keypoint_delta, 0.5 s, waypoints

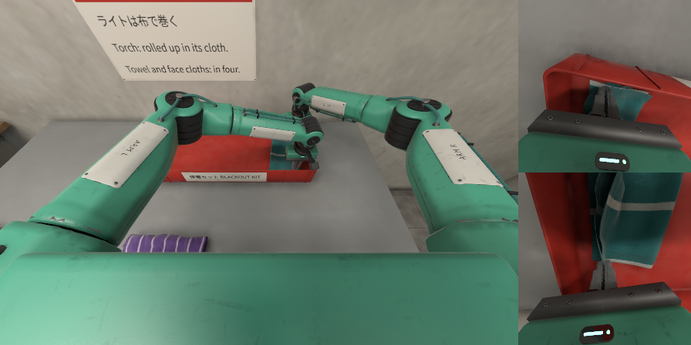R 165 583 620, -3 100 -2, -99 -4 -16, 3. L 151 582 433, -4 100 7, -100 -4 -6, 3. Base. Head 0 55. Camera 625, 0 82 57, 100 0 0

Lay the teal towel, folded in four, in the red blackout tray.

R504506500504500501495499499 L503504501496500500505500500 B500500500
